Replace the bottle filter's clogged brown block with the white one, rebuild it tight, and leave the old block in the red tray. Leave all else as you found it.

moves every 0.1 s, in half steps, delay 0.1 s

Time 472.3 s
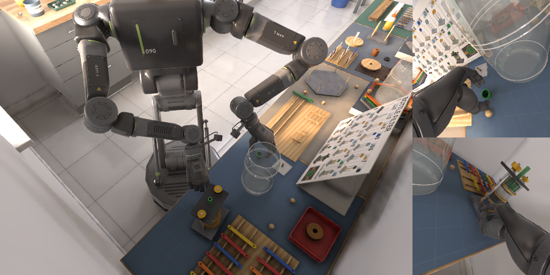C553 R492721357505598481523480405000t532578595i528610621m506540564r490537559l478537554e413644382 L549714394500600500410500544042t515482625i524425625m506425625r491460566l479461559e586633443

L500520500
hold
L498502499
hold
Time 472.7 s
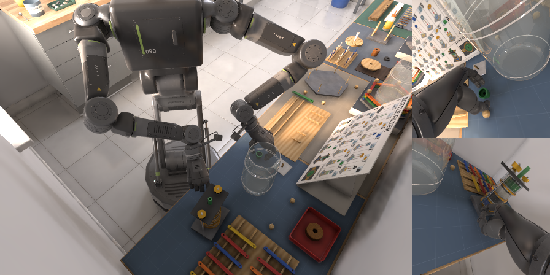C553 R492721357505598481523480405000t532578595i528610621m506540564r490537559l478537554e413644382 L550717394500600500410500544042t515482625i524425625m506425625r491460566l479461559e586635443

Ri500491503
hold
Lt500494500i500505500m500505500
Lt500488500i500511500m500511500
Li500512500m500511500
L498498499500498500500t500496499i499502500m500501500
Lt500501500i500501500m500501500
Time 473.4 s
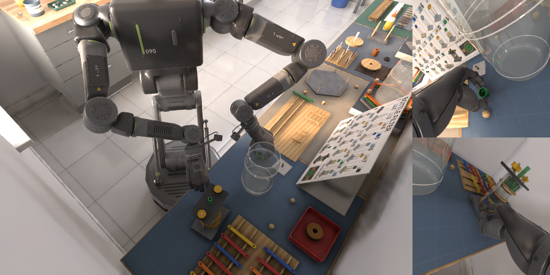C553 R492721357505598481523480405000t532578595i529610621m506540564r490537559l478537554e413644382 L549717394500600500410500544023t515472625i524435625m506434625r491460566l479461559e586635443

L498498499500500500500t500496499i499502500m500502500
Lt501492498i500505499m500505499r499500498l500499498
Lt501487497i499506498m500506498r500500497l501500497
Lt501489497l501499497
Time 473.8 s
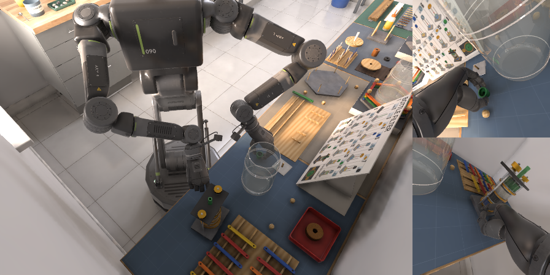C553 R492721357505598481523480405000t532578595i529610621m506540564r490537559l478537554e413644382 L549717394500600500410500543021t515471624i524435625m506435625r490460565l479461558e586635443

Ri499490503 Li499506499m500506498r500500497l501499497
L500492500r500500497
L500482500l500500498
L498462499r500500497l500500498
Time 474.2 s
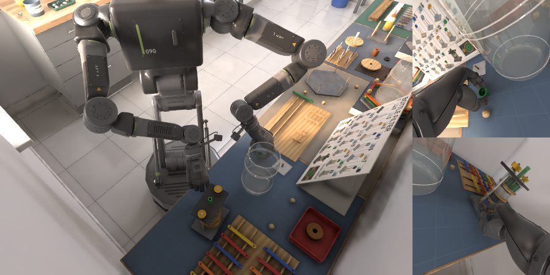C553 R492721357505598481523480405000t532578595i529610621m506540564r490537559l478537554e413644382 L550716394500600500410500544021t515471624i524435626m507435625r490460561l479460555e586634444

L497444497
Ri499491503 L491424494500502500500r500499497l500499498
L487408486500506500500e510462501
L484398481500506500500
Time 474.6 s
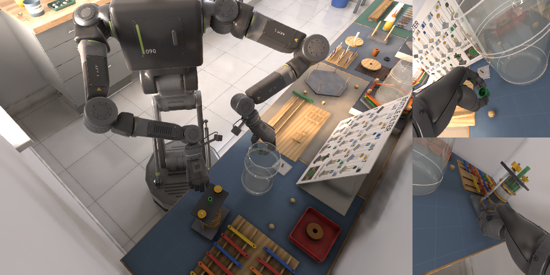C553 R492721357505598481523480405000t532578595i529610621m506540564r490537559l478537554e413644382 L549704393500600499410500544021t515471624i524435626m507435625r491459558l479459553e588629445

L482392476500506500500r499499499l500499499
L480394476502506501500
L480392476502508501500
L478394473500508500500r500499499l500500499
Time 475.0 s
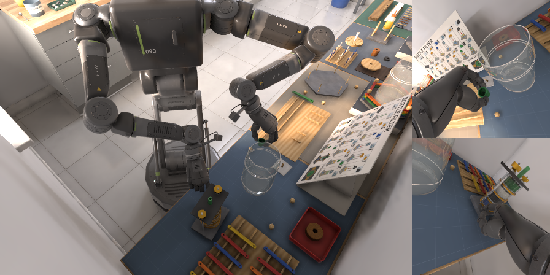C553 R492721357505598481523480405000t532578595i529610621m506540564r490537559l478537554e413644382 L545683389500600500412500548021t515471624i524436626m507435625r490458557l478458552e589622442

L475398468500510500500
L463416455500514500500e486476451
L448444434500520500500
L435472420501524498500
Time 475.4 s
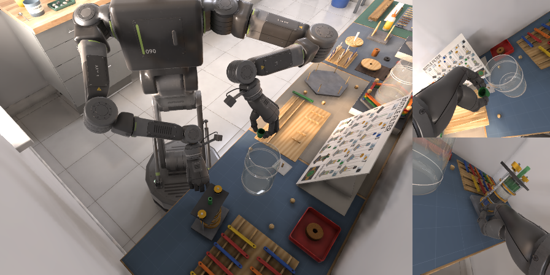C553 R492721357505598481523480405000t532578595i529610621m506540564r490537559l478537554e413644382 L540664381499600499417500556021t515471624i524436626m507435625r490458556l478458551e586618432

Ri499491503 L432490415501526498500
L431498413500526500500
L431502413499526502500
L431502413498526499500e453500437
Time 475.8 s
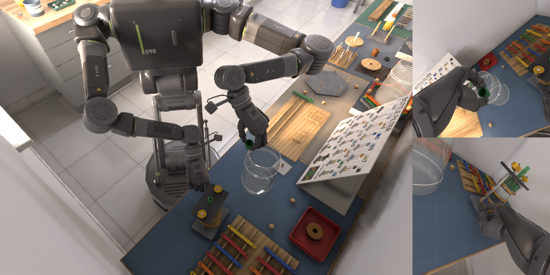C553 R492721357505598481523480405000t532578595i529610621m506540564r490537559l478537554e413644382 L526663364500600501428499569020t515471624i524436626m507435625r490458556l478458551e576620417

L431502413498528499500e450498441
L431504413498528499500e447498444
L430506415498526501500
L432506415498526501500
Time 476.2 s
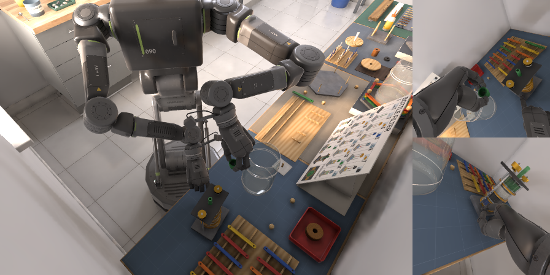C553 R492721357505598481523480405000t532578595i529610621m506540564r490537559l478537554e413644382 L512664346500600501442500582020t515471624i524436626m507435625r490458556l478458551e565620405

Ri499492503 L433504418498526501500
L445502429498522499500
L460502450498516499500
L475500470498510499500
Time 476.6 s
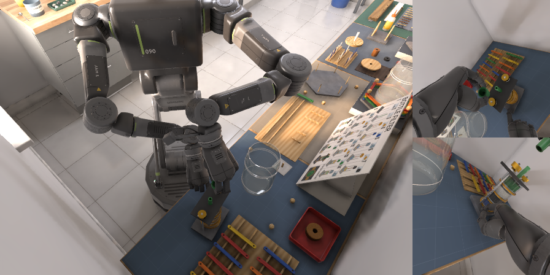C553 R492721357505598481523480405000t532578595i529610622m506540564r490537559l478537554e413644382 L500664331500600501456500590020t515471624i524436626m507435625r490458556l478458551e555620397

hold
hold
hold
hold
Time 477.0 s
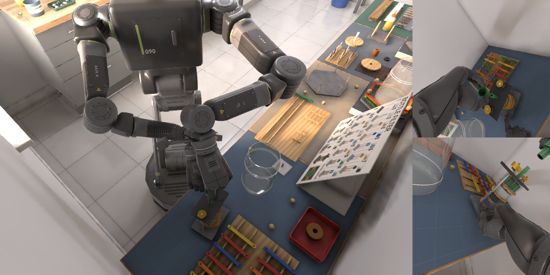C553 R492721357505598481523480405000t532578595i529610622m506540564r490537559l478537554e413644382 L498665328500600500459500591020t515471624i524436626m507435625r490458556l478458551e554620396

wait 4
Ri499492502
hold
hold
L499508504498500501500
L497518503496500501500
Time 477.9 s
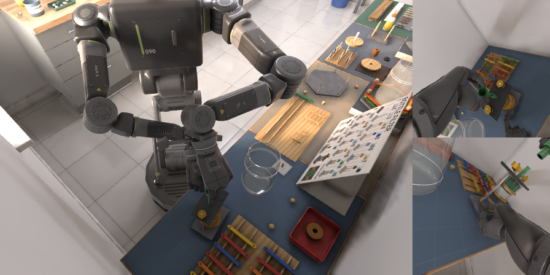C553 R492721357505598481523480405000t532578595i529610621m506540564r490537559l478537554e413644382 L499665328500600499459501591020t515471624i524436626m507435625r490458556l478458551e554621397

L497526503494500500500e507510506
Ri499491503 L498526501494500500500
L499524502
L498518501
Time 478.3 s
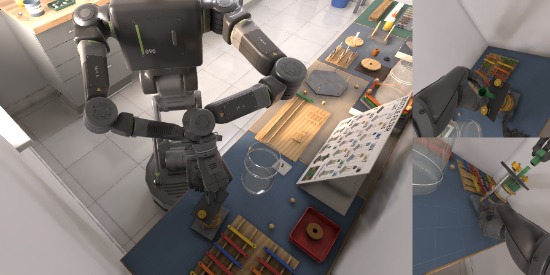C553 R492721357505598481523480405000t532578595i529610621m506540564r490537559l478537554e413644382 L498671328499600496459504591020t515471624i524436626m507435625r490458556l478458551e555623398

L498512501
L498512501
L499512502
L499510502
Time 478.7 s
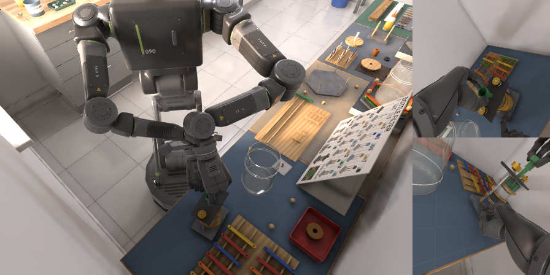C553 R492721357505598481523480405000t532578595i529610621m506540564r490537559l478537554e413644382 L498674328499600496459504591020t515471624i524436626m507435625r490458556l478458551e554625398

hold
L498500501
L498500501
Ri499491504
Lt500490498i499506498m499505498r500499500
hold
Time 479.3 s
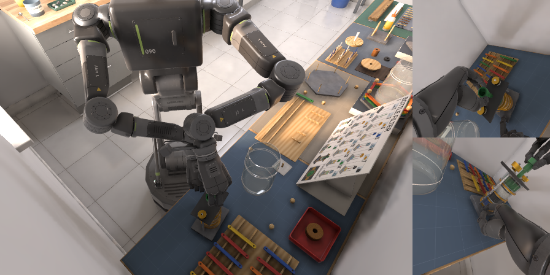C553 R492721357505598481523480405000t532578595i529610622m506540564r490537559l478537554e413644382 L498674328499600496459504591020t515471624i524436626m506435625r490458556l478458551e554625398

Ri500492503
Lt500495499i500502500m500502500
Lt500500499i500499500m501500500r500501500
Lt501501500i500499500m501499500
Lt501501500i500498500m500498500
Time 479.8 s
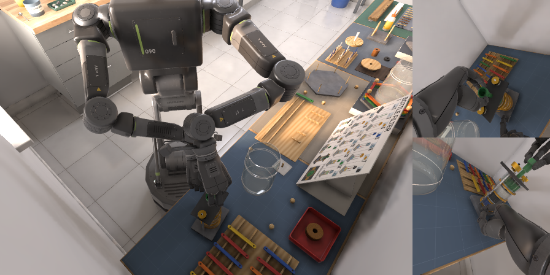C553 R492721357505598481523480405000t532578595i529610622m506540564r490537559l478537554e413644382 L498674329499600496459504591022t514472624i524435626m506435625r490457556l478458551e554625398

Ri500492502 L498494499t500502500i500498500m500497500
L498486499502500501500t500502500i500497500m500497500
L498478499504500499500t500503500i500496500m500497500
Ri499491502 L499474502506500500500r500501502l500501501
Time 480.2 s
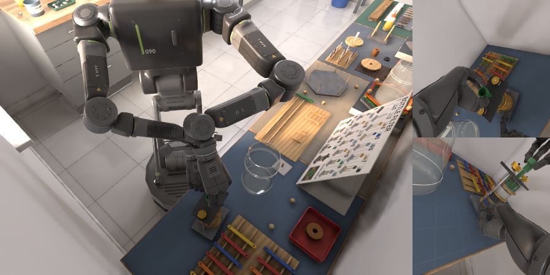C553 R492721357505598481523480405000t532578595i529610621m506540564r490537559l478537554e413644382 L498673328499600497459503591027t515475624i524432625m506432625r490458556l478458551e554624397

L498480501504500499500r500502506l501502505
L498488501m500499500r500501505l500501504
Ri499490503 Ll501501506
Lr500500502
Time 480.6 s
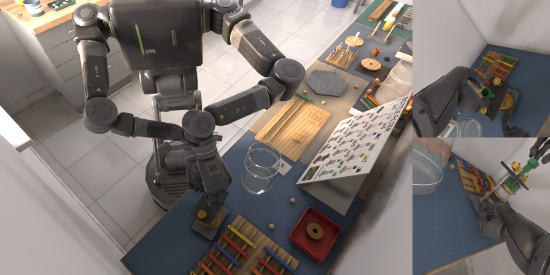C553 R492721357505598481523480405000t532578595i529610621m506540564r490537559l478537554e413644382 L498670329500600499459500591031t515476624i524430626m506430625r490459561l478460555e554623397

Ri499489503 Lr500500502l501501504
Lr500500502l500500502
Ri498489504 Lr500500502
Ri498489504 Lr500500502l500500501
Lr500500502
Ri499490503 Lt500498500i500503500m500503500
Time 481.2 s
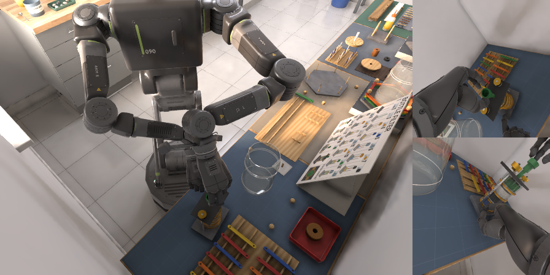C553 R492721357505598481523480405000t532578595i528609621m506540564r490537559l478537554e413644382 L498670329500600499459501591031t515476624i524430626m506430625r490459565l479461560e554623397

Ri499491503 Lt500492500i500509500m500508500
Lt500489500i500513500m500512500
Lt500494500i500504500m500505500
Lt501491498i499505498m500504498r500500499l500500499
Lt500499500i500503500m500502500r500500501l501500500
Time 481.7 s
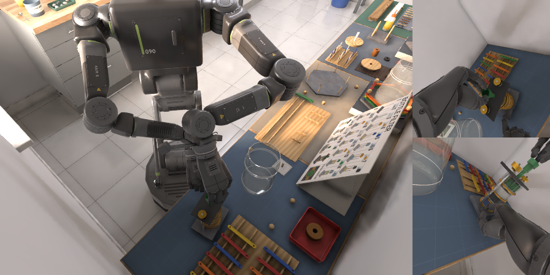C553 R492721357505598481523480405000t532578595i528610621m506540564r490537559l478537554e413644382 L498670329500600499459501591013t515467624i524439626m506439625r490459566l479461560e554623397

Ri500491503 Lt500498500m500504500
Li500499500m500500501r500500501
L498498499t501484495i498507497m499507497r500500498l500500498
L501504498t500500501i500501500m500501500r499500500l499500500
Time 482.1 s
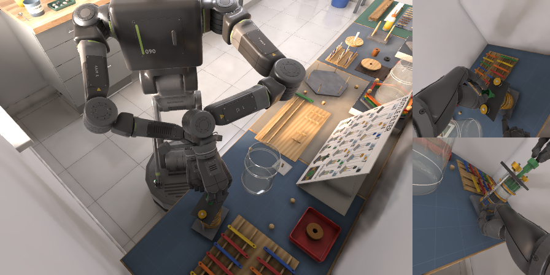C553 R492721357505598481523480405000t532578595i529610621m506540564r490537559l478537554e413644382 L498670329500600499459501591008t515465624i524442625m506442625r490460566l479461560e554623397

L501508498t500494498i500504499m500504498r500500499l500500499
L502514501t501488494i499508497m500507497r500500498l500499498
L500516500t500504501i500497501m500498501r500500501l500500501
Ri499491503 L499522502i501494502l500500501
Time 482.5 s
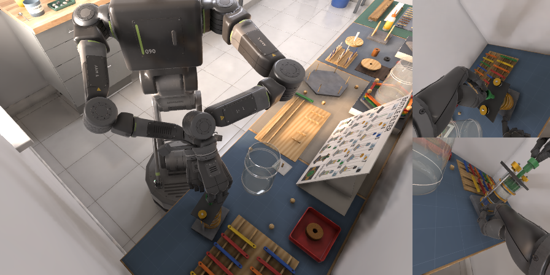C553 R492721357505598481523480405000t532578595i529610621m506540564r490537559l478537554e413644382 L499671328500600499459501591000t515456621i523448623m506448623r490460564l479460558e554624397

L499526504t500507503i501493503
L498532506504500499500i501492503m500495503
L499536504t500504501i502491503m501494503
L500538506i502490503m501493504
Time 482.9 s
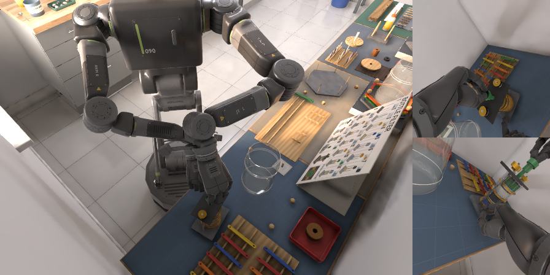C553 R492721357505598481523480405000t532578595i529610621m506540564r490537559l478537554e413644382 L499672327499600498459502591000t515460623i523447624m506446623r490460566l479461559e553624397

Ri498490503 Lt500506501i502490503m501493504
Lt500507502i502489504m501492505
Li502488504m501492505
Lt500508502m501491505
Lt500509502i502487504m500490505
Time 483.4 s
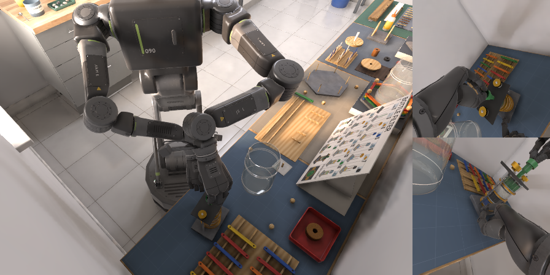C553 R492721357505598481523480405000t532578595i529610621m506540564r490537559l478537554e413644382 L499672327500600497459502591000t515460623i523446624m506446623r490460566l479461559e553624397

Lt500510503i503486505m500490506
Lm500489506
Lt500511503i503485504m501488506
Ri498489504 Lt500512503i503484504
Lt501512503i503487502
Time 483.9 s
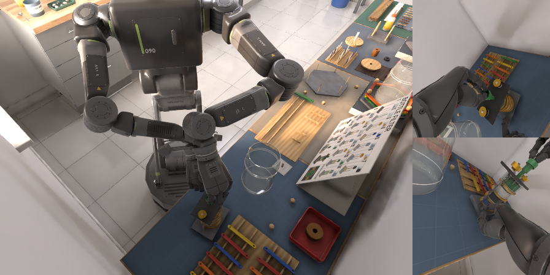C553 R492721357505598481523480405000t532578595i529610621m506540564r490537559l478537554e413644382 L499672327500600497459502591008t514462624i525434628m506445623r490460566l479461559e553624397

Lt501511502i499505498m501488506
L498534508t501509502i498511497m501487508
Ri499490503 L498528508t501515501i498504497m501480507
L498518508t501523500i499495498m501472506e502500501
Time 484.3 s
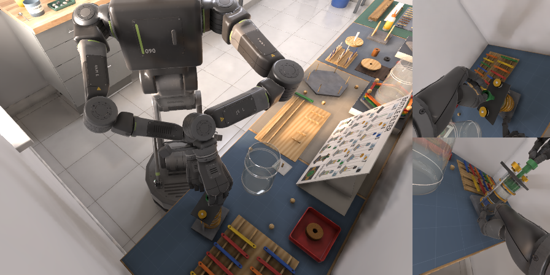C553 R492721357505598481523480405000t532578595i528610622m506540564r490537559l478537554e413644382 L499672327500600498459502591005t515463624i524440626m506446623r490460566l479461559e553624397

L496506507t502529499i500488499m500465505e504494501
L498494508t502532500i500490500m500463505
L498490508t500528500m500494499
L498492506t498520500m500512498
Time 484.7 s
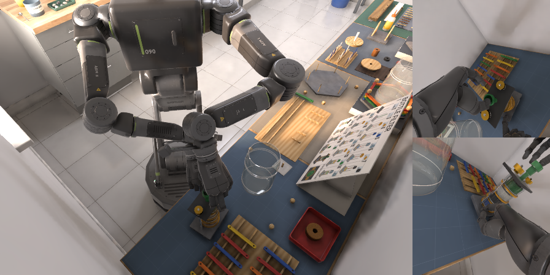C553 R492721357505598480523479405000t532578595i528609622m506540564r490537559l478537554e413644382 L499671328500600500459500591051t518488623i524429625m506414628r490460566l479461559e554623397

L496494505t497512500m500516498
Ri501492502 L497496503t497506500m500510498
Lt497502500
Lt499490501
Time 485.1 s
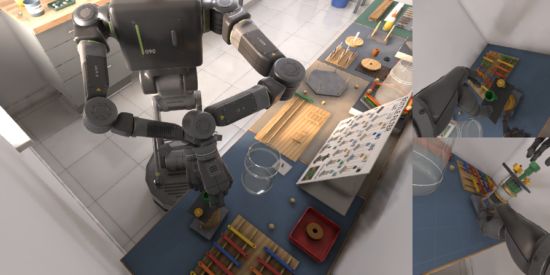C553 R492721357505598480523480405000t532578595i528610621m506540564r490537559l478537554e413644382 L499670328500600500459500591052t515495624i524428625m506427625r490460566l479461559e554622397

L497504503t500485501
L499514504t500486500
L499522502t500491500
L500522500
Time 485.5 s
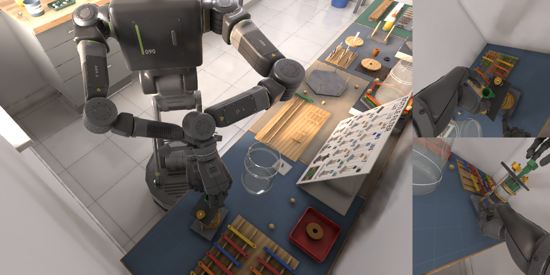C553 R492721357505598481522480405000t532578595i528610621m506540564r490537559l478537554e413644382 L499673328500600500459500591037t515480624i524428625m507428625r490460566l479461559e554624397

L498516501
Ri501492503
L498500501
hold
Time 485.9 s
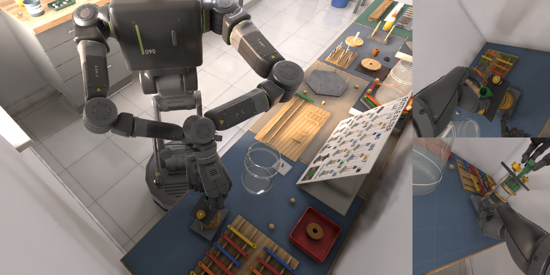C553 R492721357505598481522480405000t532578595i529610621m506540564r490537559l478537554e413644382 L499675328500600500459500591035t515478624i524428625m507428625r490460566l479461559e553625397

hold
Ri500491503 Lt500497500i500502500m500504500
Lt500496500i500504500m500505500
Lt500496500m500505500
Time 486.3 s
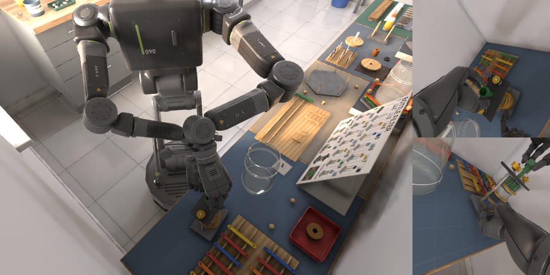C553 R492721357505598481523480405000t532578595i529610621m506540564r490537559l478537554e413644382 L499675328500600500459500591031t515476624i524430625m507431625r490460566l479461559e553625397

Lt500495500i500504500m500505500
Lt500496500i500504500m500504500
Ri499490503 Lt500499500i500500501m500501500
Lt500497499i499500500m500500499r500500498l500500499
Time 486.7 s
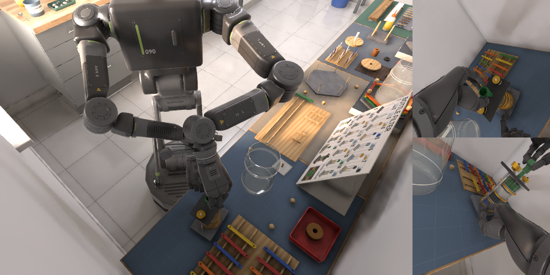C553 R492721357505598481523480405000t532578595i529610621m506540564r490537559l478537554e413644382 L499675328500600500459500591024t515473625i524433626m507435625r490460566l479461559e553625397

Lt500495499i500502499m500502499r500500497l500500498
Li500503499
Lr500500497l501499498
Lr500499498
Ll500500498
L499496502l500500499
L499492502
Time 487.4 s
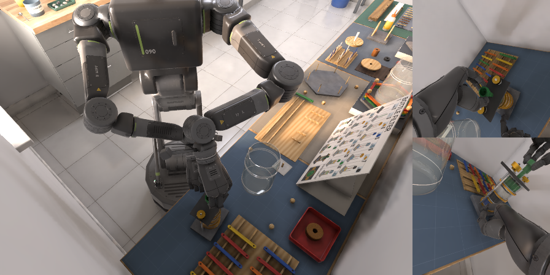C553 R492721357505598481523480405000t532578595i529610621m506540564r490537559l478537554e413644382 L499675328500600500459500591022t515472624i524434625m507437625r490459562l479460556e553625397

L498490501
Ri498490503 L498490499
hold
hold
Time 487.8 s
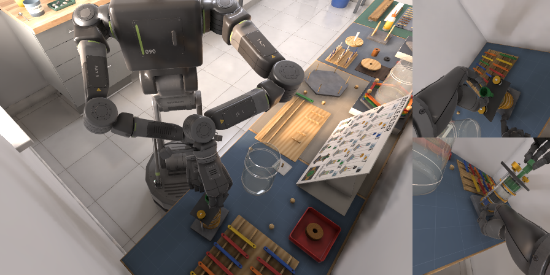C553 R492721357505598481523480405000t532578595i529610621m506540564r490537559l478537554e413644382 L499674328500600500459500591022t515473625i524434625m507437625r490459562l479460556e553624397

L498494501
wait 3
Lt500498500i500501500
Lt500499500i500499500m500501500
Lt500501500m500499500
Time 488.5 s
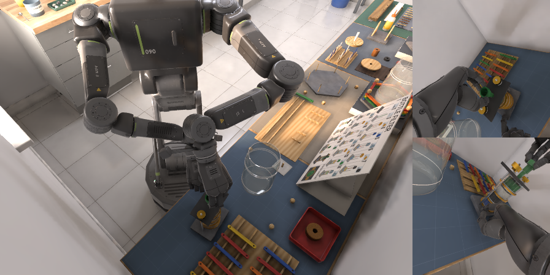C553 R492721357505598481523480405000t532578595i528610621m506540564r490537559l478537554e413644382 L499674328500600500459500591023t515473625i524433625m507437625r490459562l479460556e553624397

R495506505i500490503 L498496501t500502500i500498500m500498500
R495496505 L499484502t500502500i500497500m500497500
R495482509 L501470504t500503500i500497500m500496500
R492466521 L511448513498500499500t500508499i500492500m500490500r500500502l500500501
R488452538 L526432526496500499500t500512499i500487500m500486500l500500502e531466515
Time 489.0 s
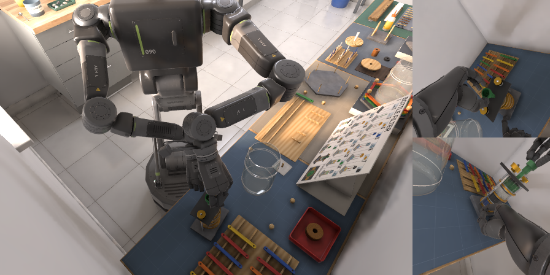C553 R492719358504598482523482404000t532578595i528602624m506540564r490537559l478537554e412642381 L499670328500600500459500591029t515476625i524430625m507433625r490459562l479460556e555622397

R477444554i500506499 L551434547493500496500t500514500i500486500m500484501r500501503l500501503e560464537
R465446561i500509498 L571450565493500496500i500491500r500500502
R441442536i500508497 L583460575493500496500m500495500r500500502
R420438505 L586460573491500495500r500500501
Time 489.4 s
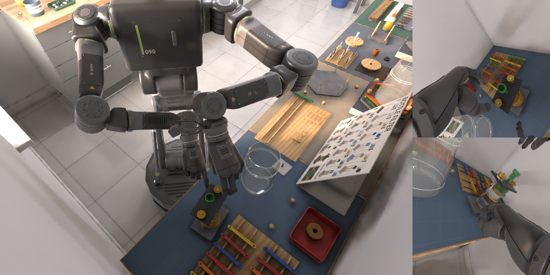C553 R487709368504598483523482404000t532578595i528607623m506540564r490537559l478537554e406637378 L510659338502600495459505591059t515490625i524416625m507416626r490459565l478461559e569617408

R405436482 L582460572491500495500l501500501
R400438479 L580460572491500495500
R402436479i500501500 L580460572491500495500
R406438481 L577464569493500496500
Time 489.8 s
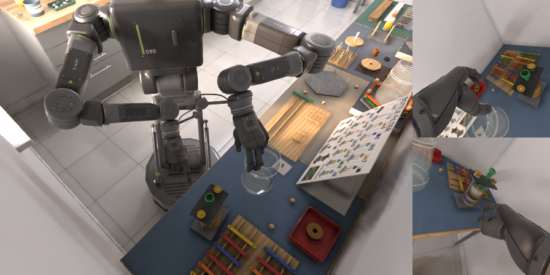C553 R466695364504598483523482404000t532578595i528609621m506540564r490537559l478537554e386625376 L530650353505599487460514590060t515491625i524415625m507416625r490459566l479461560e583614426

R406436479 L561472556495500496500e542480588
R404438478 L539480538497500497500
R402438478 L518488517
R402440478
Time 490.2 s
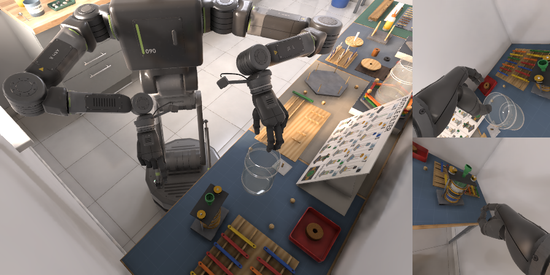C553 R450684361504598483523482404000t532578595i529610621m506540564r490537559l478537554e365614381 L539646361507598484460517590060t515491625i524415625m507416625r490459566l479461560e589611439

R404438478
R406438481
R406436481
R406436481
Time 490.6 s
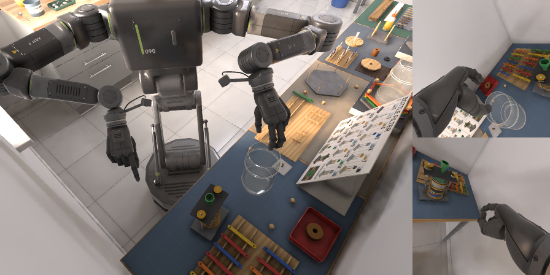C553 R431672356504598483523483404000t532578595i528610621m506540564r490537559l478537554e345604395 L539646361507599484460517590060t515491625i524415625m507416625r490459566l479461560e589611440

R406436481
R404436478
R406438479
R406438479
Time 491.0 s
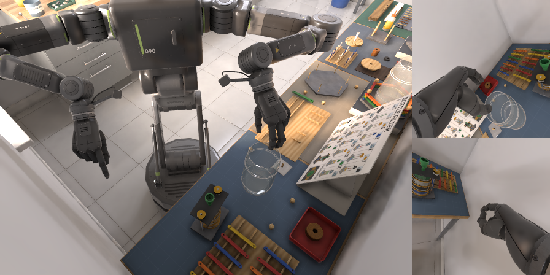C553 R412660352504598483523483404000t532578595i528610621m506540564r490537559l478537554e330601414 L539646361507599484460517590060t515491625i524415625m507416625r490459566l479461560e589611440

R410440480
R416444481
R435456487
R453468489
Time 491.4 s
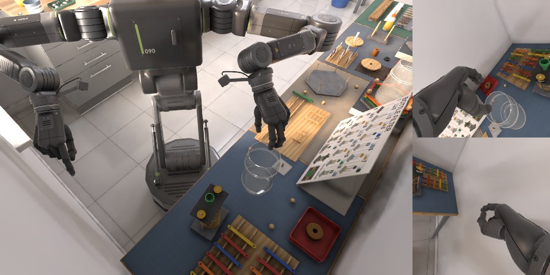C553 R395648348504598483523482404000t532578595i528610621m506540564r490537559l478537554e323602428 L539646361507599484460517590060t515491625i524415625m507416625r490459566l479461560e589611440

R477484494
hold
hold
hold
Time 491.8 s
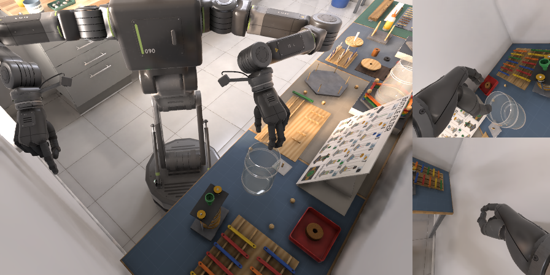C553 R390645347504598483523483404000t532578595i528610621m506540564r490537559l478537554e322603430 L539646361507599484460517590060t515491625i524415625m507416625r490459566l479461560e589611440

hold
hold
R500500500 L502500501
R498500499
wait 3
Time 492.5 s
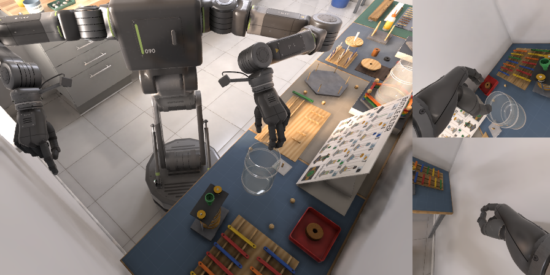C553 R390646347504598483523483404000t532578595i528610621m506540564r490537559l478537554e322603430 L539646361507598484460517590060t515491625i524415625m507416625r490459566l479461560e589611440

hold
hold
hold
hold
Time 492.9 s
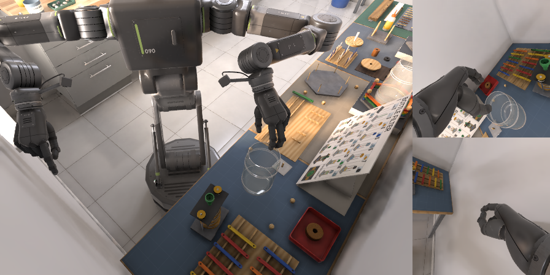C553 R390646347504598483523483404000t532578595i528610621m506540564r490537559l478537554e322603430 L539646361507598484460517590060t515491625i524415625m507416625r490459566l479461560e589611440

hold
hold
hold
hold
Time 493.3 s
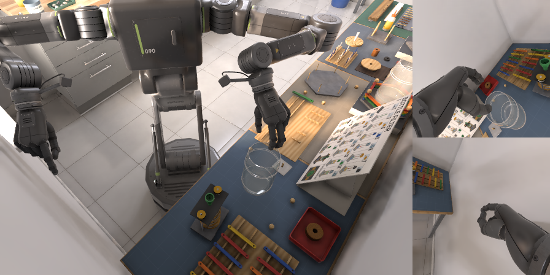C553 R390646347504598483523483404000t532578595i528610621m506540564r490537559l478537554e322603430 L539646361507598484460517590060t515491625i524415625m507416625r490459566l479461560e589611440

done
